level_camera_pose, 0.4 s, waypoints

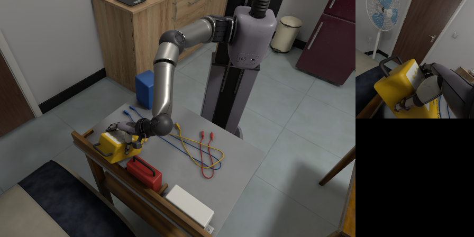R -161 679 501, -41 90 -17, -74 -22 64, 81, tips 14 -8 103, 17 92 101, 3 85 105, -11 87 102. Base. Camera 788, 5 73 68, 100 -7 0
R460670375459590483426478564081t500500500i500500500m500500500r500500500 B500500500

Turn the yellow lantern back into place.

R460667376459590484426478564069t496527501i501482504m501479499r501493501
